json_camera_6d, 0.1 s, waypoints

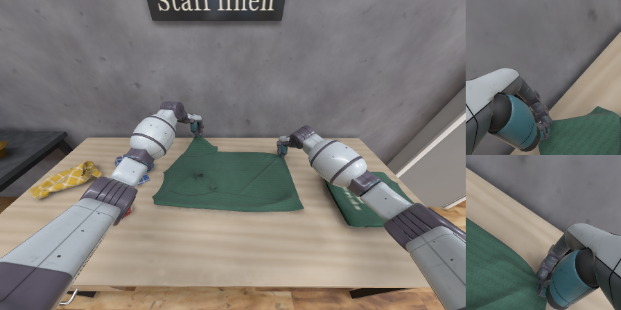R 288 0 929, 0 72 69, 0 -69 72, 0, tips 22 51 150, 28 72 153, 6 70 152. L -214 -127 952, 2 70 72, -37 67 -64, 0, tips 22 -56 150, 31 -68 153, 6 -66 153. Base. Head 0 43. Camera 1452, 0 -73 -68
{"right": {"position": [0.288, 0.000, 0.929], "rotation": [-1.000, -0.003, -0.002, 0.001, -0.695, 0.719], "gripper": 0.000, "thumb": [0.022, 0.051, 0.150], "index": [0.028, 0.072, 0.153], "middle": [0.006, 0.070, 0.152]}, "left": {"position": [-0.214, -0.127, 0.952], "rotation": [0.931, 0.251, -0.267, -0.366, 0.673, -0.643], "gripper": 0.000, "thumb": [0.022, -0.056, 0.150], "index": [0.031, -0.068, 0.153], "middle": [0.006, -0.066, 0.153]}, "base": [0.000, 0.000, 0.000], "head": [0.000, 0.750]}

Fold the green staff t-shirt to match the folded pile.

{"right": {"position": [0.290, -0.001, 0.921], "rotation": [-1.000, 0.000, 0.003, 0.002, -0.695, 0.719], "gripper": 0.000, "thumb": [0.026, 0.080, 0.136], "index": [0.029, 0.049, 0.144], "middle": [0.007, 0.062, 0.149]}, "left": {"position": [-0.213, -0.131, 0.936], "rotation": [0.931, 0.251, -0.267, -0.366, 0.673, -0.643], "gripper": 0.000, "thumb": [0.024, -0.067, 0.145], "index": [0.030, -0.057, 0.149], "middle": [0.007, -0.064, 0.151]}, "base": [-0.001, 0.000, 0.000], "head": [0.000, 0.735]}
